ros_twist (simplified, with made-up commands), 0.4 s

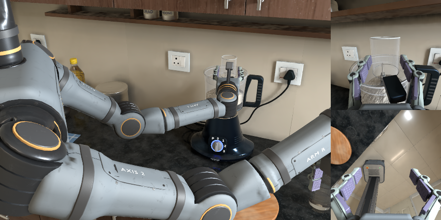R 642 -217 290, 0 0 -100, 0 -100 0, 106. L 733 422 368, 48 86 14, 87 -49 0, 68. Camera 149 -611 801, 27 85 -45, 95 -32 -3

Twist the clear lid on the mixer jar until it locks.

right_twist: {linear: {x: 0.000, y: 0.000, z: 0.000}, angular: {x: 0.00, y: 0.00, z: 0.00}}
right_gripper: {position: 0.106}
left_twist: {linear: {x: -0.001, y: -0.001, z: 0.002}, angular: {x: 0.00, y: 0.00, z: 0.00}}
left_gripper: {position: 0.046}
